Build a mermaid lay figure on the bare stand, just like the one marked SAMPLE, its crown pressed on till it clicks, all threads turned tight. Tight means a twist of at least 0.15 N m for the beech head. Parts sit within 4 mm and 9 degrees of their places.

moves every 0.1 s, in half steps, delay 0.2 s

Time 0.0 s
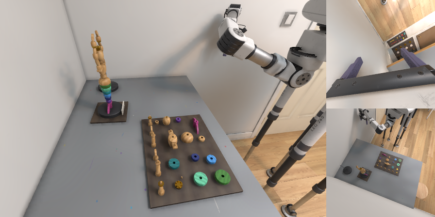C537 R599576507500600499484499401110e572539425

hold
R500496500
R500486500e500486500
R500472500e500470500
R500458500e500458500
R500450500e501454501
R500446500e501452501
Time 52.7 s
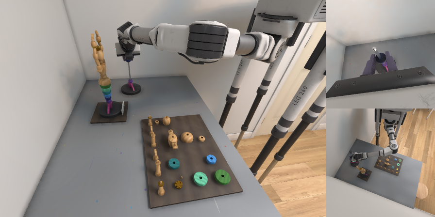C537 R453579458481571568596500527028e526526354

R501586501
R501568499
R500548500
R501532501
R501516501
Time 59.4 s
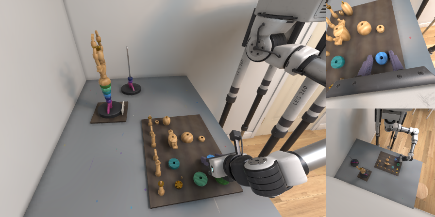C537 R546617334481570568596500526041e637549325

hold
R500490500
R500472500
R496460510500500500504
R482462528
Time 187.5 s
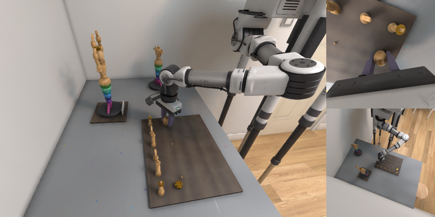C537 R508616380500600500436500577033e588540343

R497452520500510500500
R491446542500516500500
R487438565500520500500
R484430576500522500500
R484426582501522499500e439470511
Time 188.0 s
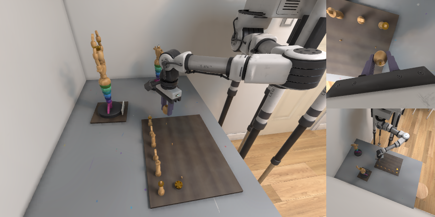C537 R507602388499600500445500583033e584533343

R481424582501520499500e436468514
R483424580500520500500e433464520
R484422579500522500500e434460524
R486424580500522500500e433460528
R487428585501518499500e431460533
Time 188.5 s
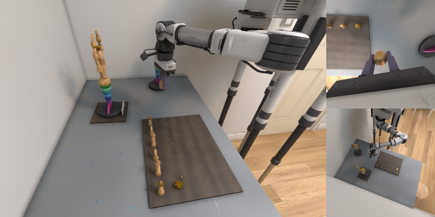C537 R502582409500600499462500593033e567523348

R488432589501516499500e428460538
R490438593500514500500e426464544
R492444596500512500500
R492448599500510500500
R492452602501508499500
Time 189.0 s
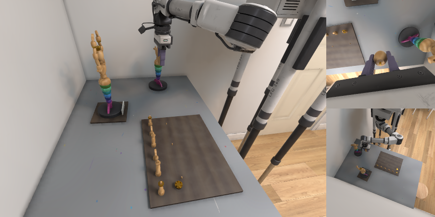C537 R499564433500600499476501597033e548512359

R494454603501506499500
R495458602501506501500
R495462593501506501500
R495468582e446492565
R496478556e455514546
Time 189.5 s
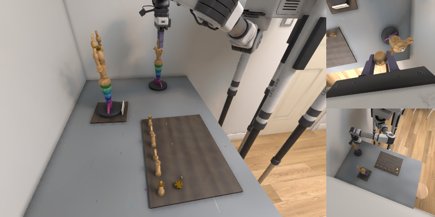C537 R497552459500600499482501598033e531502377

R498490532500502500500e470520526
R500496511e486512511
R500498503
hold
hold
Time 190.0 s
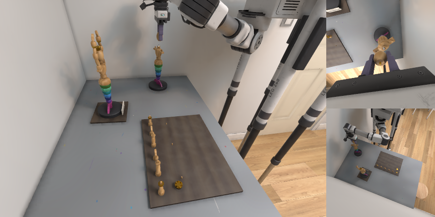C537 R497549468500600500484500599033e524505384

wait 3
R496506510
R491510520
R494516517
R498518507
R501518501503500500500
R500518500
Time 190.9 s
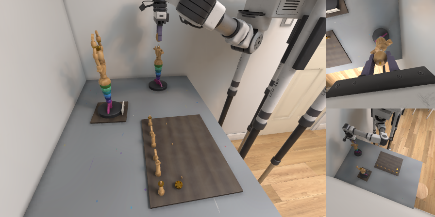C537 R496552471500600499484501599033e522506386

R500518500
R500516500
R500510500
hold
hold
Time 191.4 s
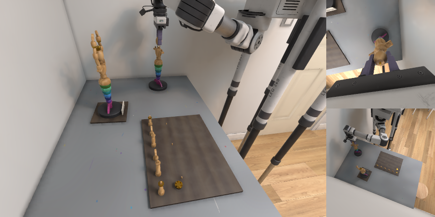C537 R495556471500600501484499599033e522508385

R501502499500542500500
R500500500500586500500
R500500500500606500500
R500500500500606500500
R500500500500606503500e494512503
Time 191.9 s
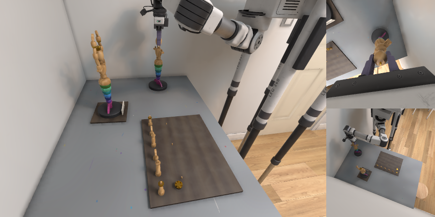C537 R495556471500600500523500597033e520513386

R501500501500608503500
R501500501500608503500e501498499
R501500501500606500500e501494501
R501500501500606500500e500500500
R501500501499608501500e501496499
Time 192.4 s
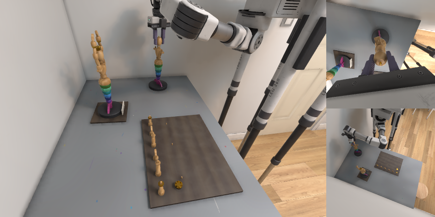C537 R495556470500600500593500536033e519515386

R501500501500608500500
R501500501501606501500e500502500
R501500501501606501500e503496497
R501500501501606501500e500500500
R501500501500608503500e501494501
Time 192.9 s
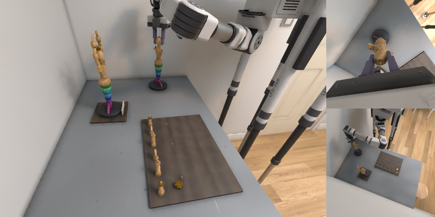C537 R495556470500600500583500444033e519515386

R501500501501608501500
R501500501501606501500e503496497
R501500501501606501500e501498499
R503500500501606501500e500506497
R503500500500608500500e500500500
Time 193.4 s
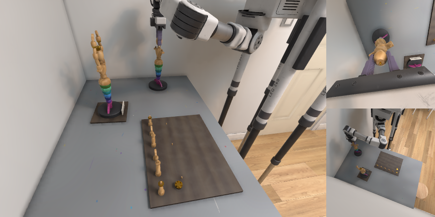C537 R495556471500600500500500400033e519514386

R503500500500608500500
R503500500500600500500
R503500500500564500500
hold
R501500499
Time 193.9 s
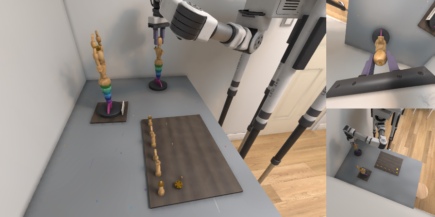C537 R495556471500600500420500440033e518518387

hold
R501500499501500499510
hold
R501500499500498500500
hold
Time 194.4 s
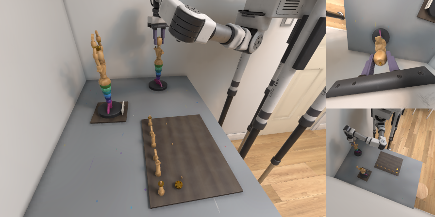C537 R495556471500600500417500444033e518519386

hold
hold
R500500500500492500500
R500500500500456500500
R500500500500418500500e513466496
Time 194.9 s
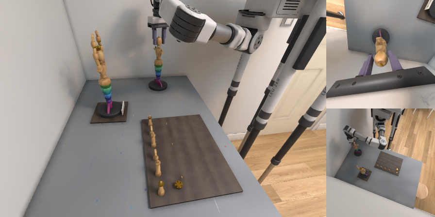C537 R495556471500600500418500443043e518518386

R500500500501398499500
R500500500501394499500
R500500500501392499500
R500500500499392499500
R500500500499394499500e510474502
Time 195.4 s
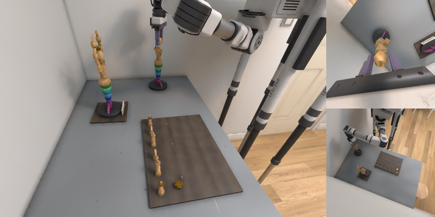C537 R495556471500600500492500400043e521509385

R500500500501394499500e506488500
R500500500501394499500e500504497
R500500500500394500500e500500500
R500500500500394500500e501496501
R500498500500392500500e500500500
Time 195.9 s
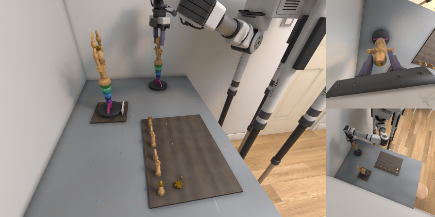C537 R495556471500600500578500437043e523506386

R500500500501392499500e500500500
R500500500501394499500e499506499
R500500500499394499500
R500500500499392499500e499500501
R500500500500392500500e500498500
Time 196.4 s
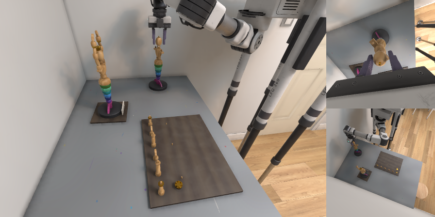C537 R495556471500600500598500520043e523506385

R500500500501394499500e496512498
R500500500500394500500e501500499
R500500500500392500500e497508500
R500500500500392500500
R500500500501394499500e500498503
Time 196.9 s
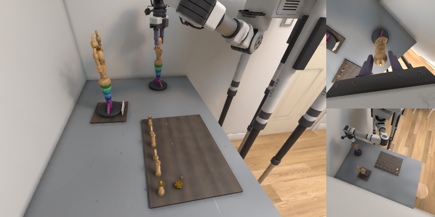C537 R495556471500600500529500596043e523506385

R500500500499394499500e499500501
R500500500499394499500e496506501
R500500500500392500500e500500500
R500500500500392500500e499504499
R500500500501394499500e500500500
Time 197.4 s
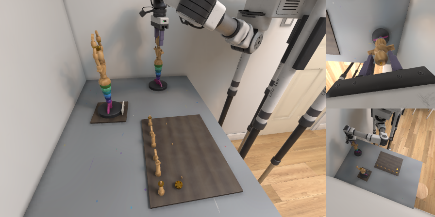C537 R495556471500600500437500578043e523506386

R499500501501402499500
R500500500500436500500
hold
R500500500500496500500
hold
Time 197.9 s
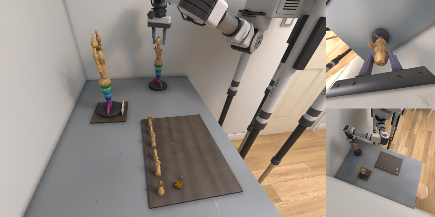C537 R495556471500600500402500521043e524503386

R500500500500500500483
hold
hold
hold
hold
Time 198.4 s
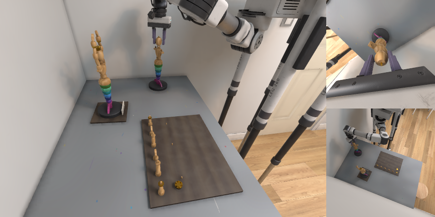C537 R495556471500600500402499521033e524503386

hold
R503502500500508500500
R503502500500546500500e489526500
R503502500500590500500
R501502499500612500500
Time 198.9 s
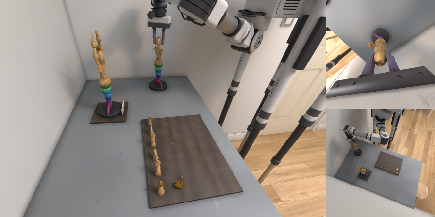C537 R495556471500600500406500534032e523505386

R501502499500616500500e482546501
R503502500499616501500
R503502500499616501500e490524501
R501502499500616500500e497510500
R501502499500618500500e497510500
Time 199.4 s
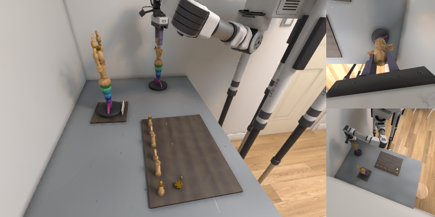C537 R495556471500600500470500595032e519513386

R503502500501618501500e501500499
R503502500501616501500e501500499
R503502500500616500500e503494497
R501502499500616500500
R501502499500616500500e501498499
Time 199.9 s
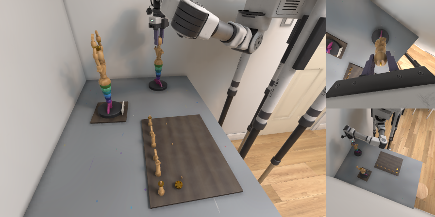C537 R495556471500600500575500567032e519514386

R501502499499618501500
R501502499500618503500e501498499
R501502499500616503500e501498499
R503502500500616500500e500500500
R503502500500618500500e500498503
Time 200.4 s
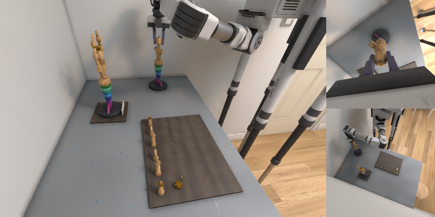C537 R495556471500600500595500469032e519515386

R501502499500618500500
R501502499500616503500e501498499
R501502499500616503500e500500500
R503500500500616500500e504490499
R503500500500618500500e500500500
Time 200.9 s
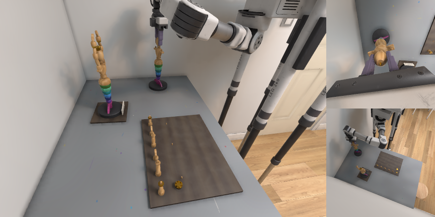C537 R495556471500600500520500402032e519515386

R501500499500618500500e501498499
R501502499499616501500e499502501
R501502499500608503500
R501502499500570500500
R501500499500528500500
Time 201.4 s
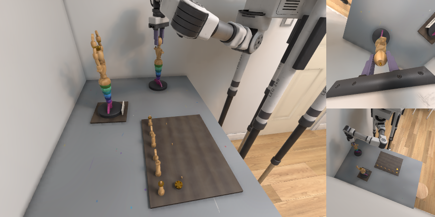C537 R495556471500600500433500426032e519515386

R503500500
hold
R501500499500502500511
hold
hold
hold
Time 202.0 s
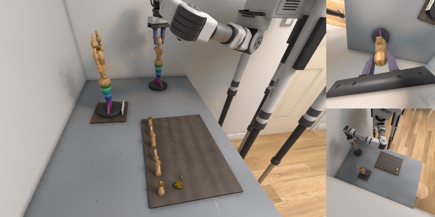C537 R495556471500600500419500441032e518517386

hold
hold
R500500500500492500500
R500500500499454499500
R500500500499412499500e513462499
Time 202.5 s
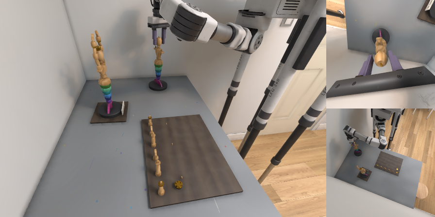C537 R495556471500600500419500442043e518517386

R501500501500390500500
R500500500500384500500
R500500500501384499500
R500500500501386499500e511474500
R500500500501386499500e506488500
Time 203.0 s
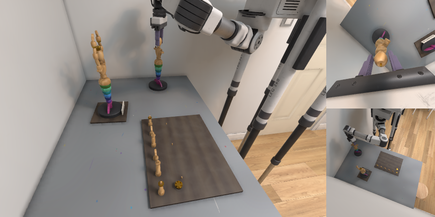C537 R495556471500600500490500400043e522507386

R500500500500386500500e500500500
R500500500500384500500e500500500
R500500500501386499500e500502500
R500500500501386499500e500498503
R500500500500386497500e494512500
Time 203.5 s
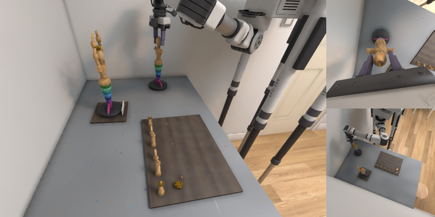C537 R495556471500600500581500442043e523505385

R500500500499384499500e499500501
R499500501500384500500e497506500
R500498500500386500500
R500500500501386499500e499506499
R500500500500384500500e501498499
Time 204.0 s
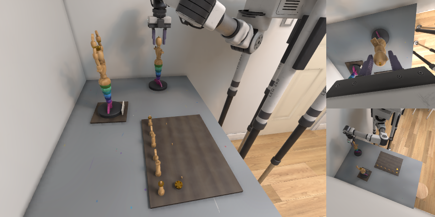C537 R495556471500600500591500541043e523505386

R500502500500384500500e497506500
R500500500499386499500e503494500
R500500500501386499500e497508500
R500500500500386500500e503494500
R500500500500386500500e499502501
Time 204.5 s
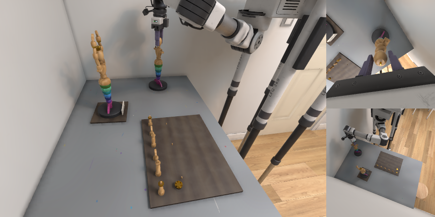C537 R495556471500600500520500598043e523506386

R500500500499384499500e501494501
R500500500501384499500e497506500
R500500500501386499500e503494500
R500500500501394499500
R500500500499432499500
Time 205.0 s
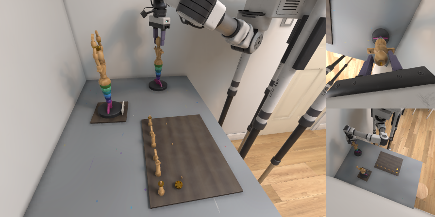C537 R495556471500600500419500558043e523506385

R500500500499474499500
R500500500500496500500
hold
R500498500500500500482
R500500500
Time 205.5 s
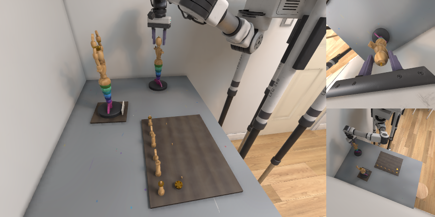C537 R495556471500600500402500521043e524502386

hold
hold
hold
hold
R501500499500508500500
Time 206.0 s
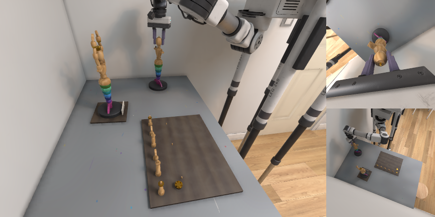C537 R495556471500600500402500521033e524502386

R501500499500546500500e490524498
R501500499499588501500
R503500500501612501500
R503500500501616501500
R503500500501616501500e482548501
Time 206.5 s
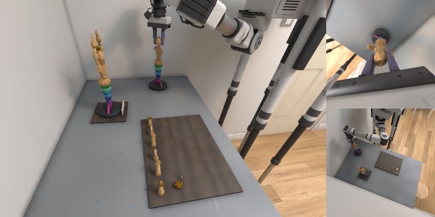C537 R495556471500600500419500559033e522508386

R500500500500616503500
R500500500501616501500e496514498
R501500499501616501500
R503500500501616501500e503496497
R503500500500616500500
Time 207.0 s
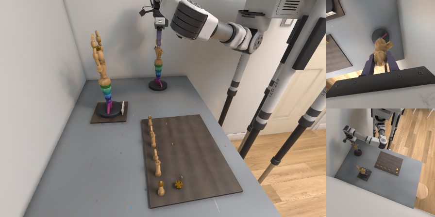C537 R495556471500600500511500599033e519515386

R503500500500616500500e501496499
R501500499500616500500e501498499
R501500499500616500500e500502500
R503500500500616500500e501498499
R503500500501616501500
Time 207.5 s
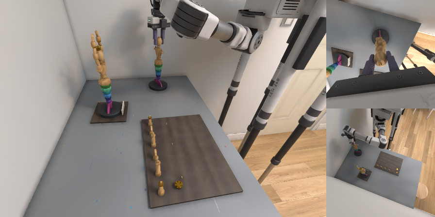C537 R495556471500600500591500541033e519515386

R501500499501616501500e501496501
R501500499500616500500
R501500499499616501500e501496499
R503500500500616503500e501498499
R503500500501616501500e504490499
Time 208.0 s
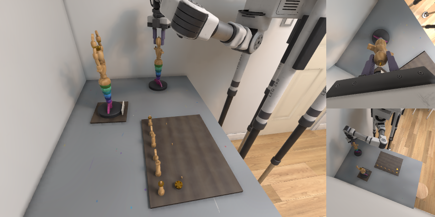C537 R495556471501600500581500441033e519516386

R500500500501616501500e503496497
R500500500501616501500e499504501
R501500501501616501500e501498499
R503500500501616501500
R501500499501614501500e500506497
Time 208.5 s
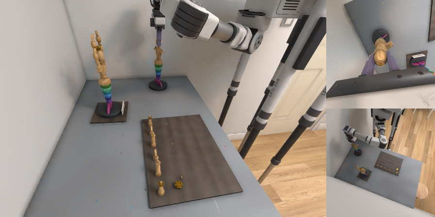C537 R495556471500600500489500401033e519515386

R501500499500608500500e501500499
R503500500500568500500
R503500500500526500500
hold
hold
